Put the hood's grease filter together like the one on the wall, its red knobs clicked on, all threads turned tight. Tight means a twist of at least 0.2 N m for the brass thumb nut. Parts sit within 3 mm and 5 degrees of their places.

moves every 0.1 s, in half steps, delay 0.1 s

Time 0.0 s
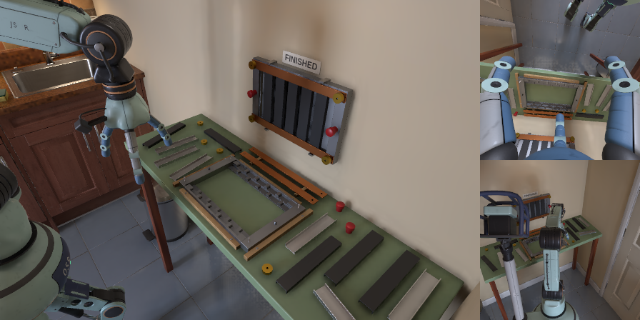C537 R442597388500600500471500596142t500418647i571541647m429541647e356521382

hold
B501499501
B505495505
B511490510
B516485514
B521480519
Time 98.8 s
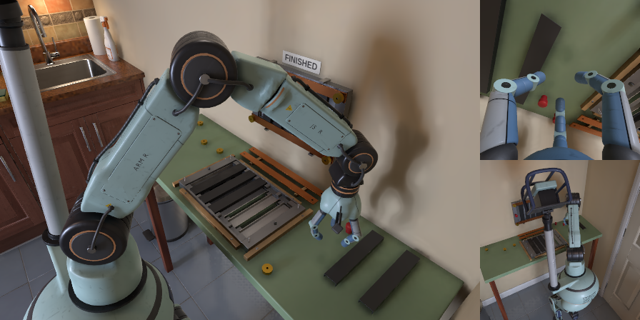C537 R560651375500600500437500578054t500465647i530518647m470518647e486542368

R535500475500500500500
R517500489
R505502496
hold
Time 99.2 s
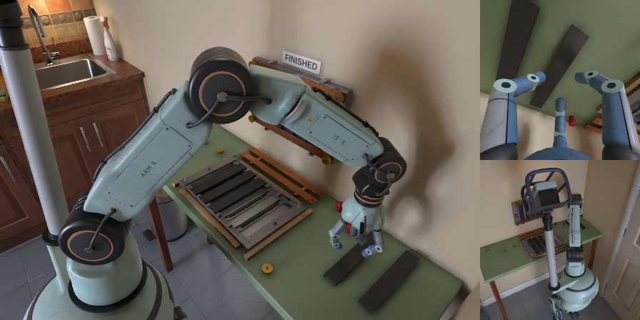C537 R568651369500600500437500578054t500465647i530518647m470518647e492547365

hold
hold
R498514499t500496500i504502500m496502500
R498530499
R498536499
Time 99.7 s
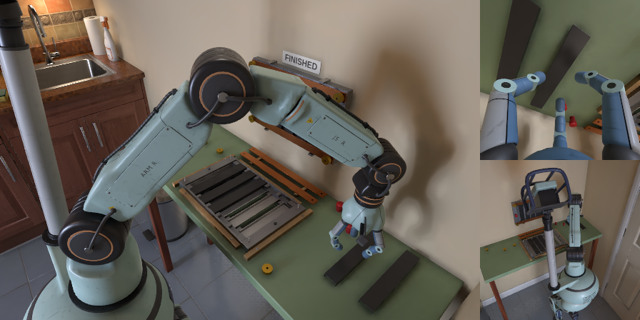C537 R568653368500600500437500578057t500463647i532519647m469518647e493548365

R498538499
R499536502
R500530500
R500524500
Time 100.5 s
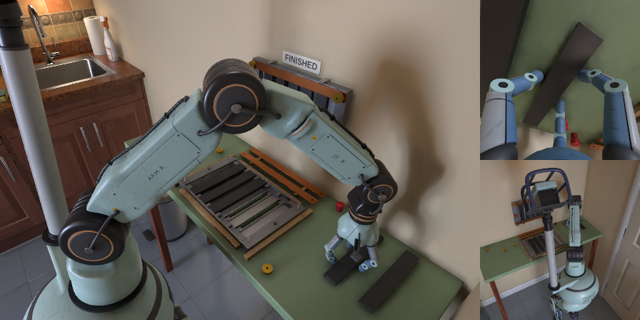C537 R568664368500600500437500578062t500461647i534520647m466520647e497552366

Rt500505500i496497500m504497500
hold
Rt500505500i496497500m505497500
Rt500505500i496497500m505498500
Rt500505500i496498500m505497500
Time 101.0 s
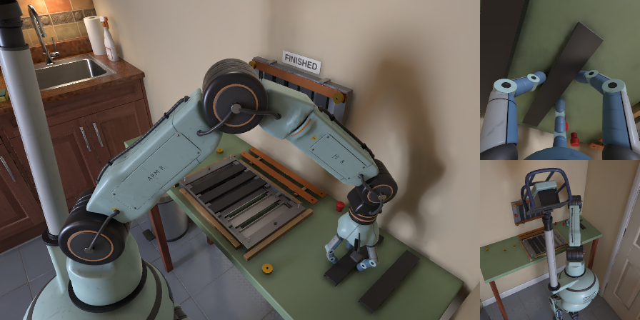C537 R568664368500600500437500578053t500467647i530517647m470517647e497552366

Rt500501500i495498500m505497500
Rt500499500i499500500m505497500
Rt500504499i498498499m503498499
Rt500508498i494496498m507496498
Rt500510497i492495497m508495496
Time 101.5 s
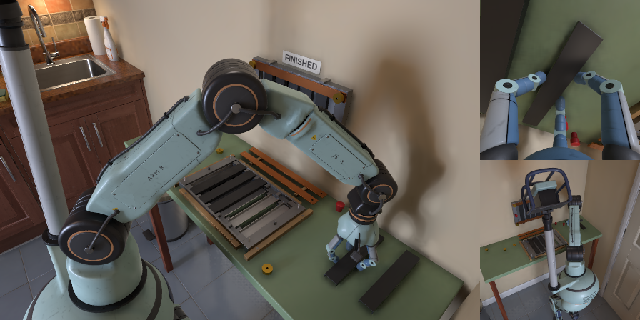C537 R568664369500600500437500578049t500467647i528517647m473516647e497552366

R500490500m508494497
R500468500i494494498
R491446506i496494499m504494499
R472434517
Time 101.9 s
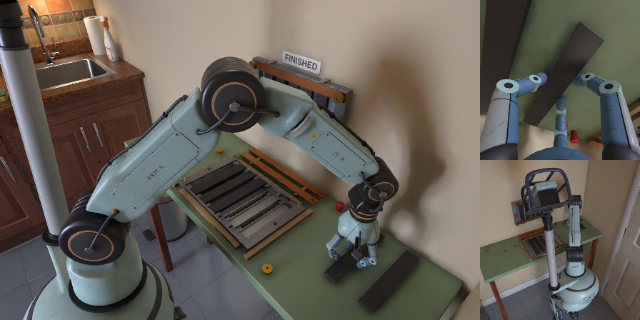C537 R568660369500600500437500578043t500468647i524516645m477516646e494549366

R448442533
R426470547
R412492554t500509498i497494498m503493498
R409500558
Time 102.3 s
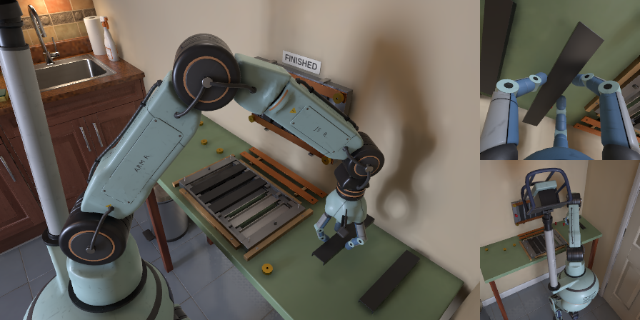C537 R555651377501600500437500578043t500468647i524516646m477516646e481539369

R407500558
R408500557
R408500557i499494499m503494498
R409500558
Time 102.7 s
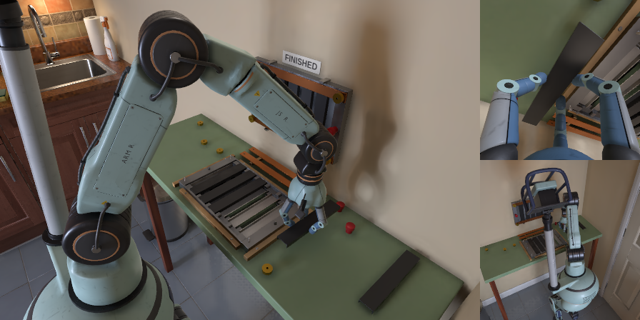C537 R538651388501600500437501578043t500468647i524516646m476515646e472533371

R411500556499500502500
R409500558
R411500556t500510497m502493499
R411500556
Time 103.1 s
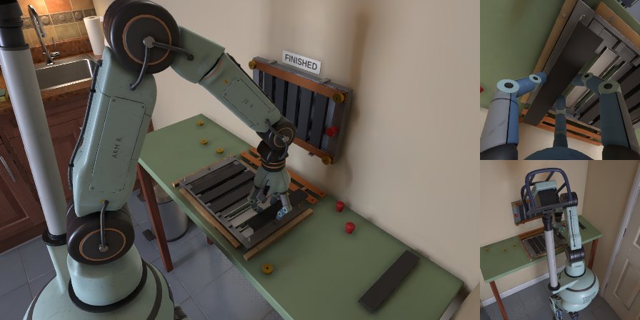C537 R515651402501600499437501578043t500468647i524515646m477515646e458528373

R417508551
R435522541
R459532526
R482532512
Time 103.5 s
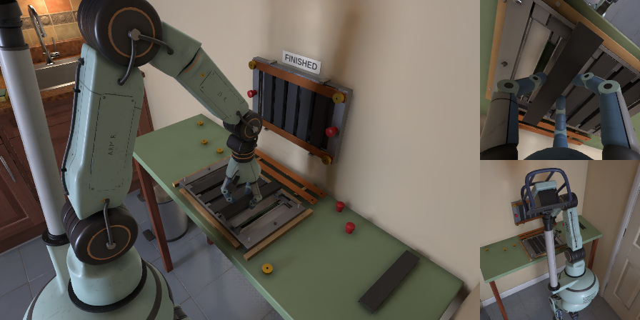C537 R499654412501600499437501578043t500468647i524515646m476515646e455527375

R495522504
R500510500i500494499m501493498
hold
hold
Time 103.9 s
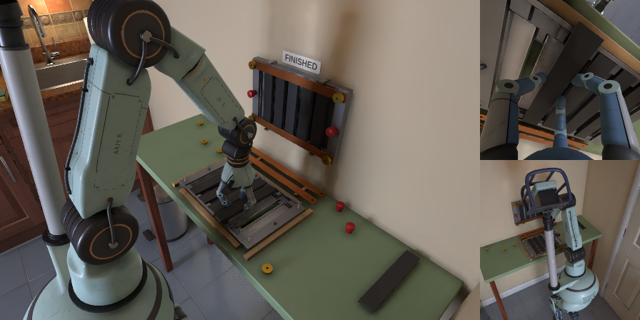C537 R498658413500600499437501578043t500468647i524515646m476515646e456528377

hold
hold
R502500501
R505500503
R507502507498500499500
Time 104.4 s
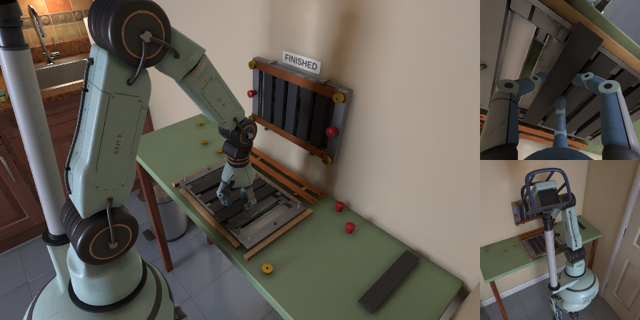C537 R498658413500600499437501578043t500468647i524515646m476515646e457528377

R509502508
R509500508499500497500
R508502505
R505506503
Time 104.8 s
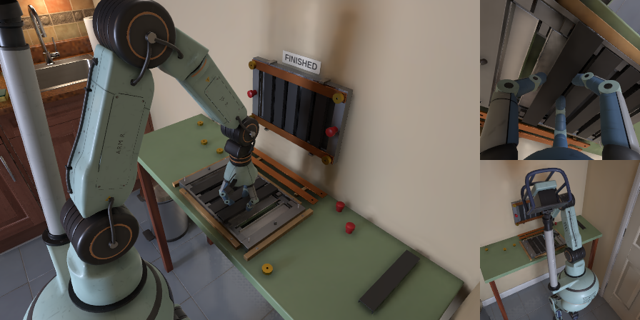C537 R500658414501600499437502578043t500468647i525515646m476515646e458529379

R502508501
R500510500
R498510499501500498500
R498510499502500497500
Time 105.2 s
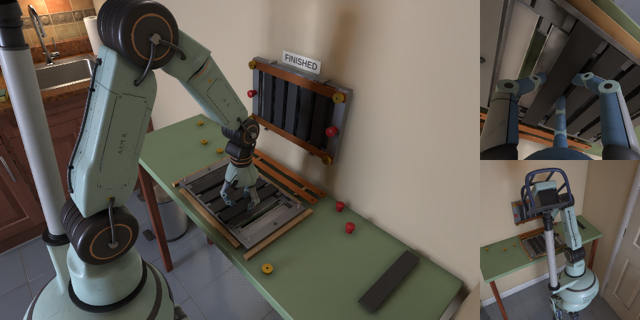C537 R501660415502600499437502578043t500468647i525515646m476515646e459530380

R500508500i495496498m505496498
hold
hold
Rt500509497
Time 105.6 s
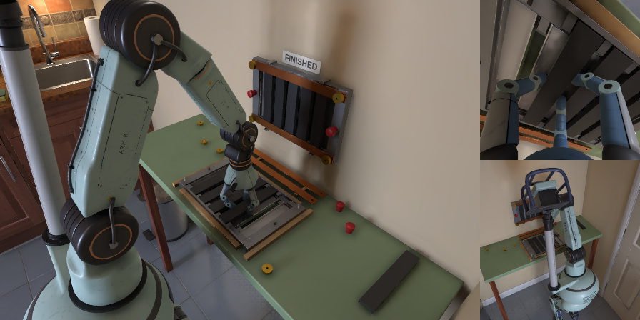C537 R501662415503600499437502578043t500468647i524516645m477516646e459530380

Rt500504499i498498499m502497499
Rt500499500i501500500m499500500
Rt500497500i502501500m497501500
Rt500496500i504502500m496502500
hold
Rt500499500
hold
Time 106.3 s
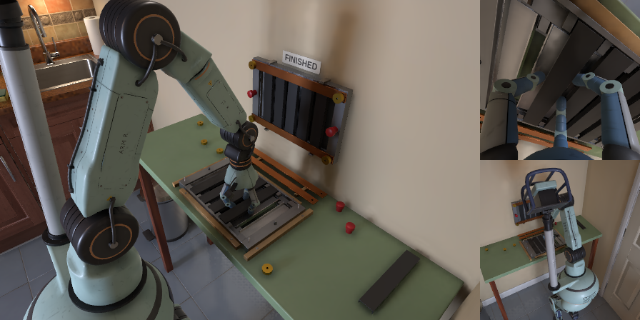C537 R501662415503600500437502578049t500464647i526517645m475517645e459530380

Ri503502501
Rm498501501
Ri503502501
R500486500m498502501
R500466500i503503501
R516454487i501501500m499501500
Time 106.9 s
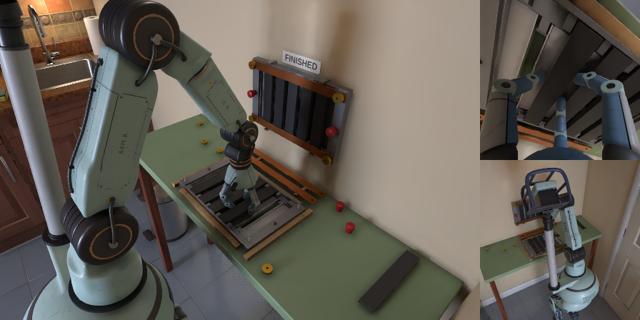C537 R501659415503600499437502578052t500464647i528518646m473518646e457529378

R544454466i501499500m498499500
R567468448
R582486441m498499500
R587498437499500502500t500501499
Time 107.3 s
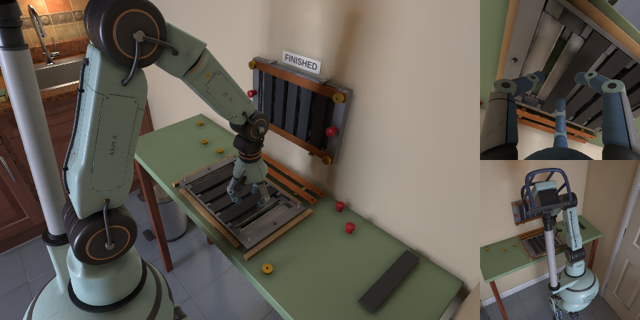C537 R511651406503600500437502578054t500464647i529518646m471518646e458528373

R585502436
R586502434
R589502434
R589502434500502500500
